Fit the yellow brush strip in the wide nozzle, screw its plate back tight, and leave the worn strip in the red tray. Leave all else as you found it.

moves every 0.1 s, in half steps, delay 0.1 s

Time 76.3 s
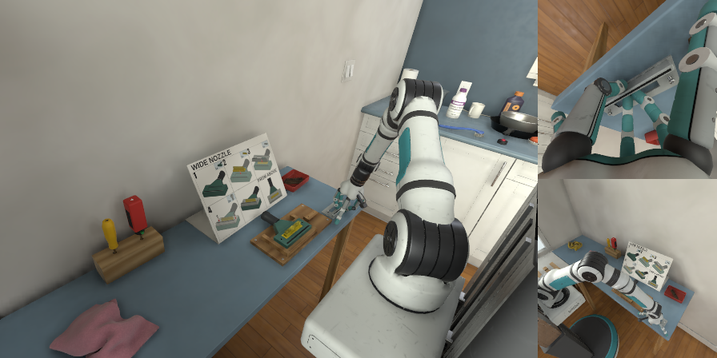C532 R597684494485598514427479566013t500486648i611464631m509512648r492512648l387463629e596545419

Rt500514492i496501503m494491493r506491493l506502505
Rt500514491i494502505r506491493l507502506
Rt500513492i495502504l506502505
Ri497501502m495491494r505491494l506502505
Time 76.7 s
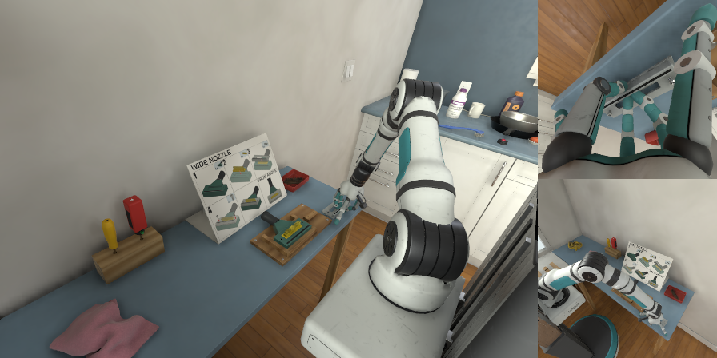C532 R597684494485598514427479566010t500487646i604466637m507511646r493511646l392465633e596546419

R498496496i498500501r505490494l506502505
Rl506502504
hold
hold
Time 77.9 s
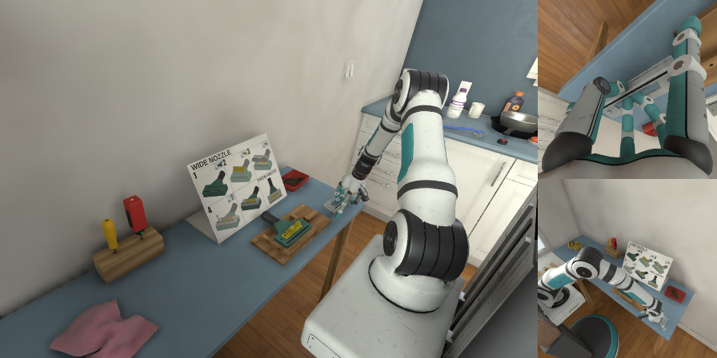C532 R597674493485598514427479566010t500488646i597468642m507511646r493511646l409470644e595539415

R450446449
R432474432498500499500
R426490426
R425496425498498499500
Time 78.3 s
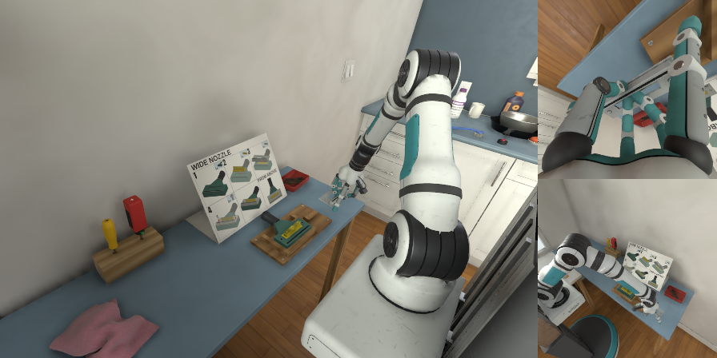C532 R588662484485598514427480566010t500488646i597468642m507511646r493511646l410471645e589527405

R426496423
R426496423498498499500r504490495
R426498426
R426498426
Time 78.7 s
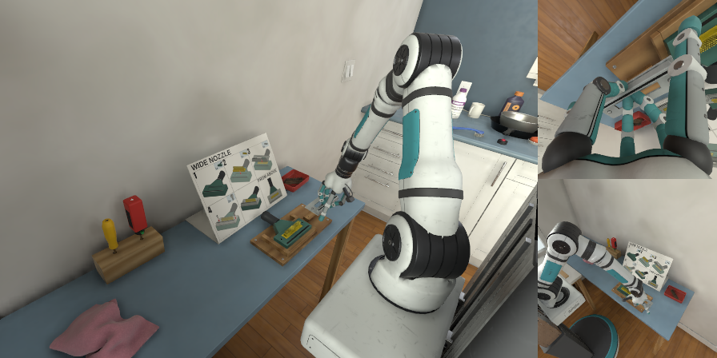C532 R572662468486598513427481565010t500488646i597468642m507511646r493511646l410471645e581519397

R426498423498500499500
R427498425
R428498427497498501500
R437500435497498501500
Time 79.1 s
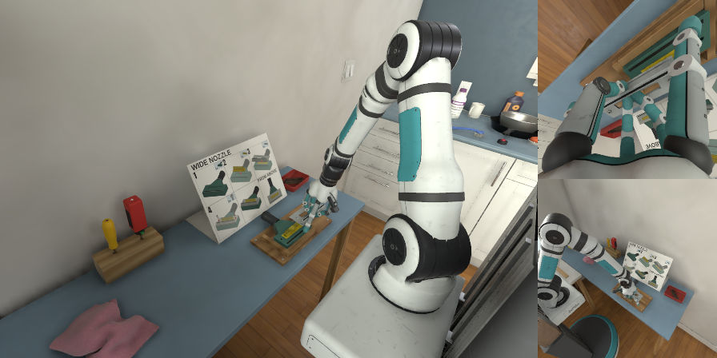C532 R556662452487598512426482565010t500487646i597468642m507511646r493510646l410471645e574515389

R450508449
R467518467
R485528483
R496524495m497490495r504489494
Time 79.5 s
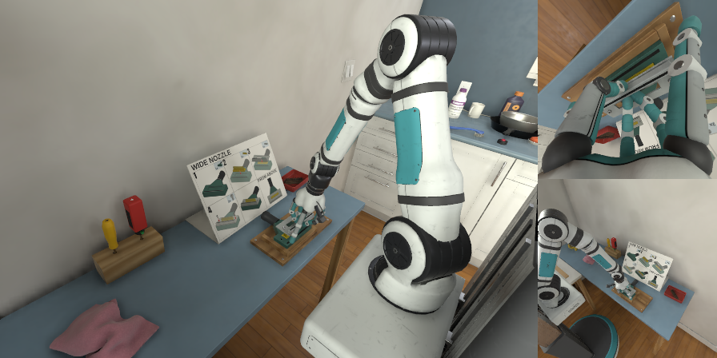C532 R545664441488599511426483565010t500487646i597468642m507511646r493510646l410471645e568514386

R501512498
R501502498
hold
hold
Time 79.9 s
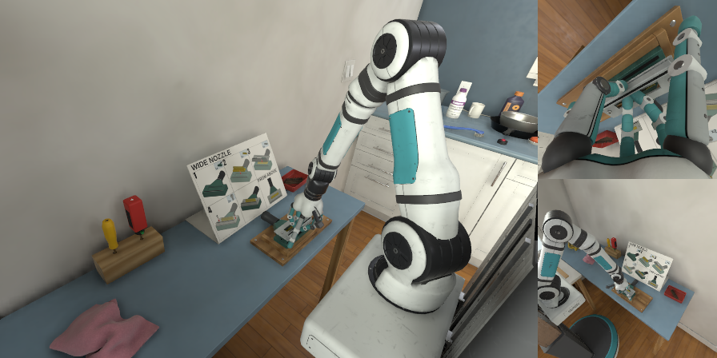C532 R544667440487599511426483565010t500487646i597468642m508510646r493510646l410471645e567515388

hold
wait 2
R503500502
hold
R503498499
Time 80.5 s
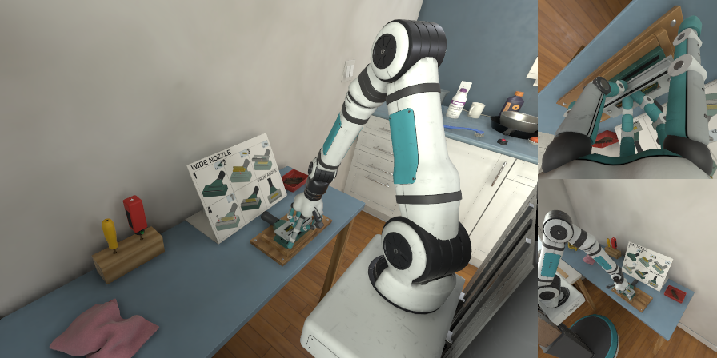C532 R544668441487599511426483565010t500487646i597468642m508510646r493510646l410471645e567515389

hold
hold
hold
R500502500498500496500
R501506503497500493500
